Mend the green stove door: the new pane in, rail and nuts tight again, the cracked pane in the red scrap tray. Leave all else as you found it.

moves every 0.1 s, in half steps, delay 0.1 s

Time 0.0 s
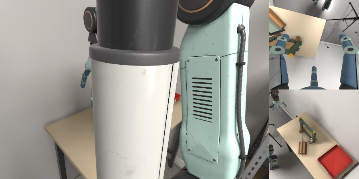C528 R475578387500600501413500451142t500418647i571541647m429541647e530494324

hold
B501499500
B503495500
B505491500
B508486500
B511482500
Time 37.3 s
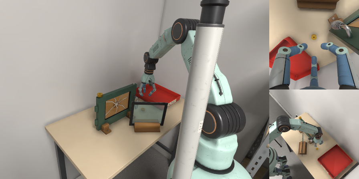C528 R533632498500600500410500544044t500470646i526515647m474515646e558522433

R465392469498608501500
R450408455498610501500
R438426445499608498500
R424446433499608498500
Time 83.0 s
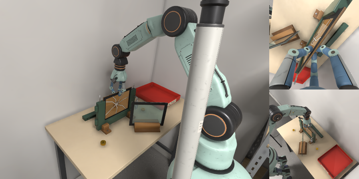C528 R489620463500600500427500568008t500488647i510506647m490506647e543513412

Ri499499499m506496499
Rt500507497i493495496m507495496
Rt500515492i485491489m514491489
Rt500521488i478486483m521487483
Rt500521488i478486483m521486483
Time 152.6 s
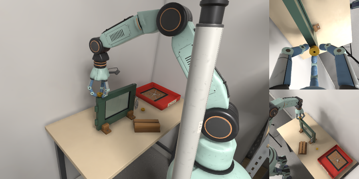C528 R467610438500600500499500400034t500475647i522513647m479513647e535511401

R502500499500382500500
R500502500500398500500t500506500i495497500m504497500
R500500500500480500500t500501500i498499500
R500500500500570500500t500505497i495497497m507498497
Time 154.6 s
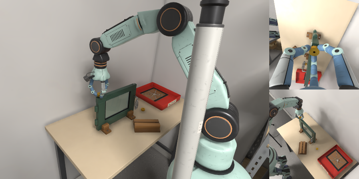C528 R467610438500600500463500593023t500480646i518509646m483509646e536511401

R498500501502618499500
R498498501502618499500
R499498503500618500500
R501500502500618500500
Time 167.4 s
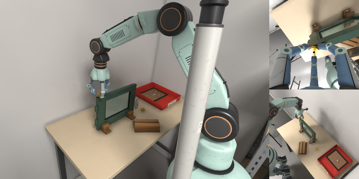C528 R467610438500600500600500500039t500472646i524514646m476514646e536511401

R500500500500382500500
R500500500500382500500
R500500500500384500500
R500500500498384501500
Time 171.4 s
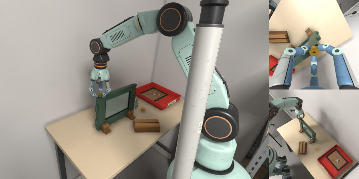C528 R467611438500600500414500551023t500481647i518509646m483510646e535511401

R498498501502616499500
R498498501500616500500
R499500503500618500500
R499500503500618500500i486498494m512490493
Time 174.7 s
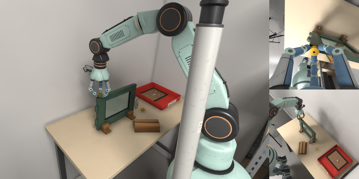C528 R467610438500600500582500558026t500480647i518510647m481511647e535511401

Rt500513494i484491491m515491491
Rt500518491i478488486m521488487
R502500499500504500500
R502498499500524500500i480489488m520488488
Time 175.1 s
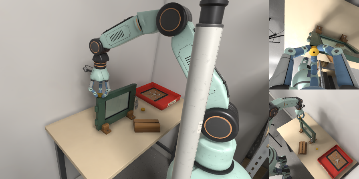C528 R467610438500600500582500557022t500481646i517509646m483510646e535511401

R502498499500546500500t500516492
R500498500500556500500i479491488m519487488
R500498500500556500500
R500498500500556500500
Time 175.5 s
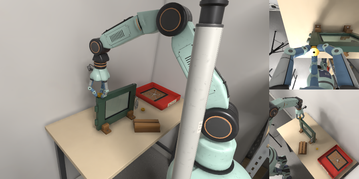C528 R467611438500600500596500527022t500481646i517508646m484511646e535511401

R500498500500558500500
R500498500500558500500i476495488m516483489
R500498500500554500500m514480489
R502498499500534500500i474498488m513478489
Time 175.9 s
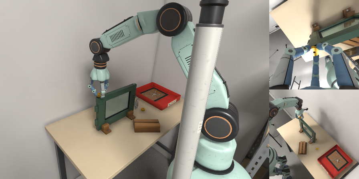C528 R467611438500600500599500485023t500481646i519505646m488516645e535511401

R501498502500512500500m510476489
hold
Ri476500488m510473488
Rt500513494i485496492m511481490
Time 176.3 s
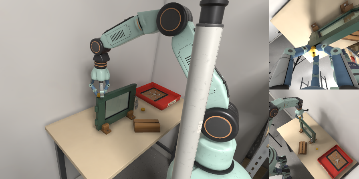C528 R467610439500600500597500475022t500481646i515506645m486516646e536511401

Rt500504498i495499498m504494498
Rt500499500i502500500m500501500
Rt500497500i503501500m498502500
Rt500495500i504502500m496502500
Rt500494500i506506500m493500500
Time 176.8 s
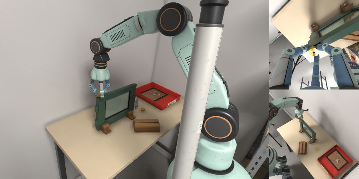C528 R467610439500600500597500475026t500478646i518506646m486518646e536511401

Rt500496500i506507500m492497500
Ri503505501m494496501
R502498499t500497500i504504501m494498501
R502488499500490500500
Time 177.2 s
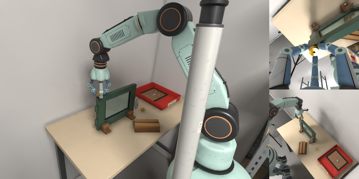C528 R467610438500600500597500475038t500473646i524513646m478515646e536511401

R505476504500478500500
R519470517500460500500i501501500
R537470534500444500500
R561480556500430500500
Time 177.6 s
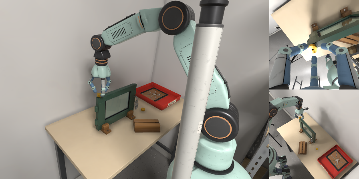C528 R469606440500600500600500492043t500471646i526515647m474515647e538509401

R578492571500420500500
R588498579500414500500
R591500582500412500500
R590500583500412500500
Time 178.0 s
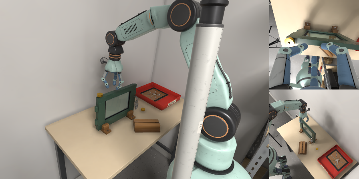C528 R485603454500600500587501549044t500470646i526515647m474515647e546506404

R591500582502412499500
R591502582502412499500
R591500582500410500500
R592502584500410500500
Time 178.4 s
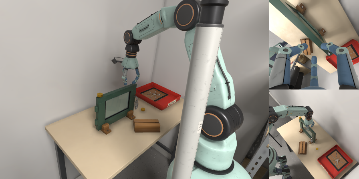C528 R505603473500600500539500592044t500470646i526515647m474515647e553506410

R591504582502408499500
R584520577502402499500
R577540569502396499500
R556568551502396499500
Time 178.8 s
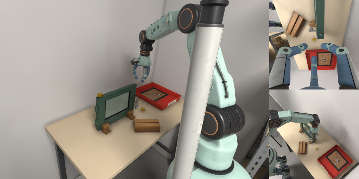C528 R525605491500600500469500595044t500470646i526515647m474515647e558510419

R537594534500394500500
R519612517500400500500
R507620505503406501500
R502624499503408501500
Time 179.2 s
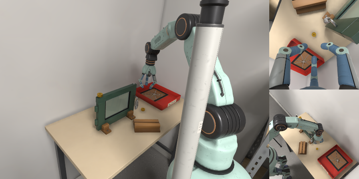C528 R534624499500600499411500546044t500470646i526515647m474515647e559519430

R499620498502414499500
R499608498500422500500
R499592498501434502500
R500562500501454502500
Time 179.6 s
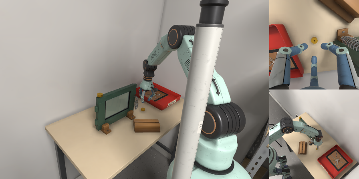C528 R534651499500600499402500482044t500470646i526515647m474515647e555531439

R501536497502472499500
R500516500502486499500
hold
hold
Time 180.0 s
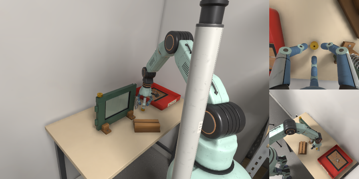C528 R534660499500600500409500459044t500470646i526515647m474515647e554536442

R500500500
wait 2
R499508498i499500500m501499500
R499516498t500504499i495497498m506496498
R500526500t500500501i499500500m501499500
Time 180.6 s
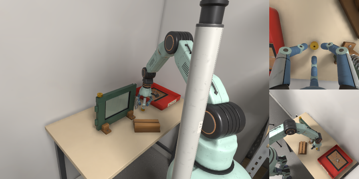C528 R534661499500600500409500459044t500470646i526515647m474515647e554537442

R500532500t500504499i495497499m505497498
R500528500t500503501i498499501m503498501
R500518500t500511500i491495501m508496501
Rt500503499i497498499m504498499
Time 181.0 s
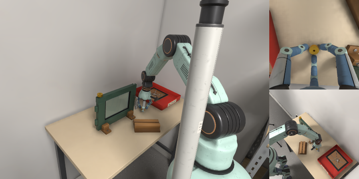C528 R534667499500600500409500459034t500474646i522513646m479512646e553541444

Rt500504500i497498500m503498500
Ri497498499m503498499
R500500500t500507498i491495497m508495497
Rt500511495i486492493m514492493
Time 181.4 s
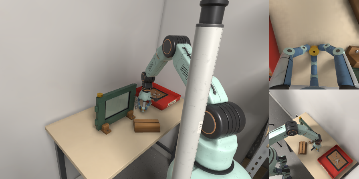C528 R534668499500600500409500459027t500479647i519511647m482510647e553541445

Rt500512495i486492493m515492492
R500498500t500511495
R500488500500494500500
R500472500500486500500
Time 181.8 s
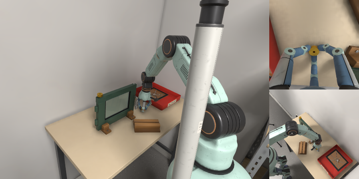C528 R534668499500600500409500459023t500480646i518510646m483510646e553541445

R500446500500476500500
R498420501500464500500
R500398500498454501500
R500384500498446501500
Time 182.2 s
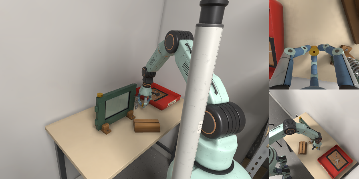C528 R534657499500600500418500443023t500480646i518510646m483510646e554534441

R498378501500442500500
R495378498500440500500
R490380494500438500500
R483382491500436500500
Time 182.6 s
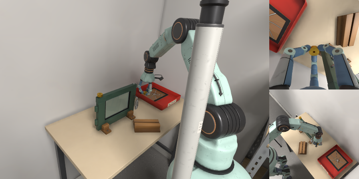C528 R533630499500600500450500414023t500480646i518510646m483510646e558520431

R471392484498434501500
R455412477497436499500
R439446468500444500500
R430478461500452500500
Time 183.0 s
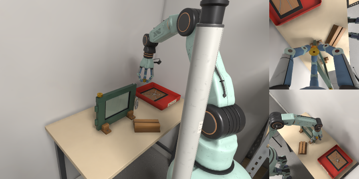C528 R527607495500600500497500400023t500480646i518510646m483510646e559512422

R436496463500460500500
R447504470500468500500
R469510481498480501500
R487514493498492501500i486494494
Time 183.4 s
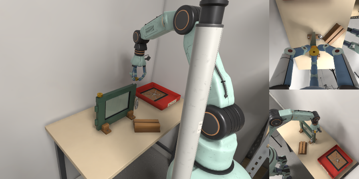C528 R513604487500600501528500404023t500480646i518510646m483510646e554511418

R497510499
hold
hold
hold
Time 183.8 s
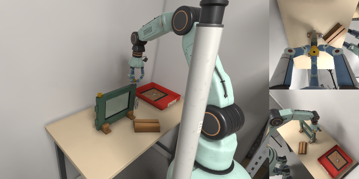C528 R512606486500600500532500405023t500481646i518511646m483510646e553511418

R500504500
R499508498
R499510498
R500510500
R500510500
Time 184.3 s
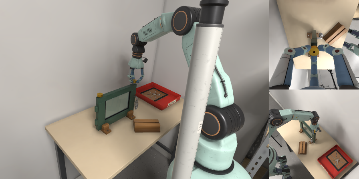C528 R511608486500600500532500405023t500481646i518511646m483510646e553512418

R500508500500508500500
R500504500500550500500
R500504500500594500500
R500502500500614500500
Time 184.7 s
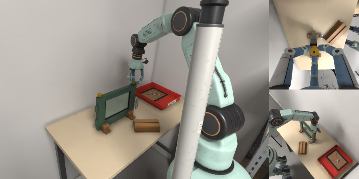C528 R512609486500600500516500401023t500481646i518511646m484510646e553512419

R500502500500618500500
R498504501499618498500
R498502501499620498500i486493493m513491493
R501502502500618500500
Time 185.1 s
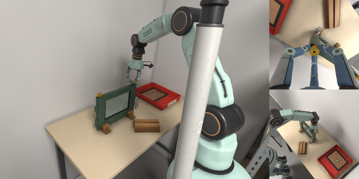C528 R512609486500600500435500424023t500481646i518510646m484510646e553512419

R501502502500618500500
R498502501500620500500
R498502501499616498500
R501502502499618498500
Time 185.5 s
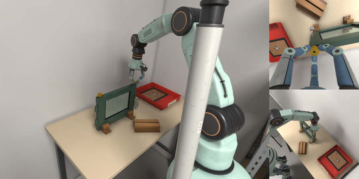C528 R512609486500600500400500504023t500481646i518510646m484510646e553512419

R501502502500618500500
R500502500502618499500
R500502500500618500500
R501502502500618500500
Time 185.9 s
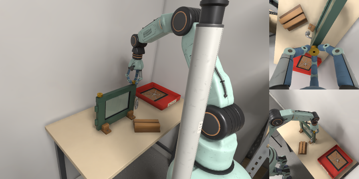C528 R512609486500600500441500581023t500481646i518510646m484510646e553512419

R501502502500618500500
R500502500500618500500t500510496m512491494
R500502500500618500500
R500502500499618498500
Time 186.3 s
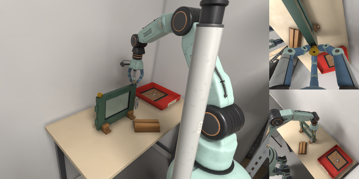C528 R512610486500600500526500597023t500480646i518510646m484510646e553512419

R500502500499618498500
R500502500500620500500
R500502500500618500500
R500502500500618500500
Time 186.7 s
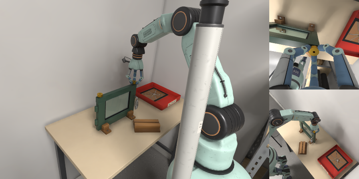C528 R512610486500600500592500539023t500480646i517510646m483510646e553512419

R498502501499618498500
R498502501499618498500
R498502501502610499500
R500502500502568499500
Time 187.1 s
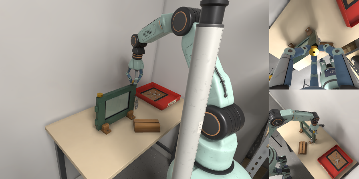C528 R512610486500600499588500453023t500481646i517510646m483510646e553512419

R500502500500524500500
hold
hold
Rt500508497i490495496m510493495
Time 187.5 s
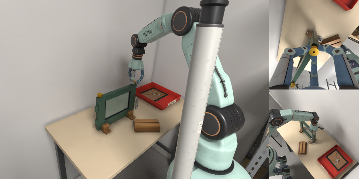C528 R512610486500600500570500428025t500480646i518511646m483510647e553512419

Rt500503499i496498499m503498499
Rt500499500i501501500m499501500
Rt500497500i503502500m497502500
Rt500495500i504502500m496502500
Rt500494500i505503500m494503500
Ri503501500m496502500
R500500500t500498500
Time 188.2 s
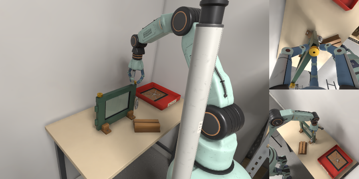C528 R512610486500600500570500429036t500474646i522513646m478513647e553512419

R500500500500492500500t500499500i501500500m499501500
R498498501500450500500t500499500
R499496503500406500500m499500500
R501498502500386500500
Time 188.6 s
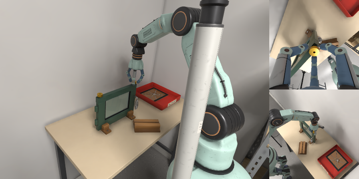C528 R512610486500600500586500449039t500473646i523514646m476514647e553512419

R500500500500382500500
R500500500500382500500
R500500500501382502500
R500500500499382503500
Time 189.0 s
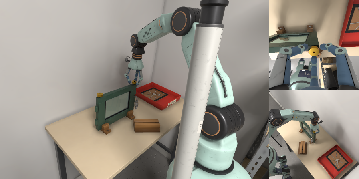C528 R512610486500600500594500535039t500472646i524514646m476514647e553512419

R500500500500384500500
R500500500500382500500
R500500500500380500500
R500500500500382500500
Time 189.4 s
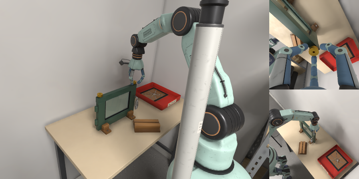C528 R512609486500600500531500595039t500472646i524514646m476514647e553512419

R500500500500382500500m501500500
R500500500500382500500t500503499i496498498m505497498
R500500500500382500500t500502500i498499500m502499500
R500500500498382501500t500503499i496498499m505497498
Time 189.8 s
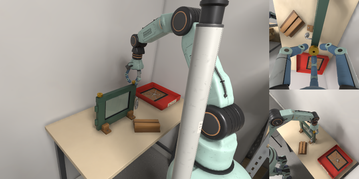C528 R512609486500600500445500584035t500473646i522513646m478513646e553512419

R500500500498382501500t500507498i492495497m508495497
R500500500500384500500t500501500i499499500m502499500
R500500500500384500500t500504499i495497498m505497498
R500500500500382500500t500496502i505502502m495504502
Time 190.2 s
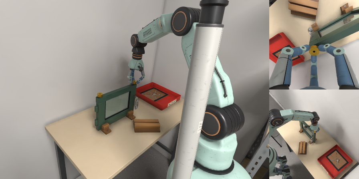C528 R512609486500600500400500509027t500477645i519511645m482510645e553512419

R500500500501382502500i505502502
R500500500501382502500i506502502
R500500500500382500500i502501501m498501501
R500500500500382500500i499500500
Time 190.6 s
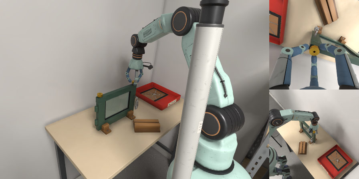C528 R512609486500600500430500428036t500474647i523513647m478513646e553512419

R500500500500380500500t500505500i495497500m504498500
R500500500500382500500m505497500
R500500500501400502500t500506500i495497500
R500500500500482500500t500505500i495497500m505497500
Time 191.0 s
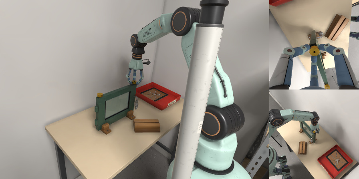C528 R512610486500600500512500401028t500479647i520512647m481511647e552512419

R500500500500572500500t500502499i496498498m503498499
R500500500500610500500t500505497i492496496m508496496
R500500500500618500500t500509495i487494493m511493493
R500500500500618500500t500510495i485494492m513491492
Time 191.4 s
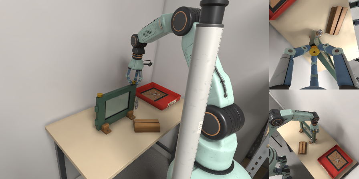C528 R512610486500600500463500407024t500480646i519509647m483511647e553512419

R500498500500618500500m512492493
R498498501499618498500i485495493
R498498501499618498500
R498498501500618500500i485496493m511492494
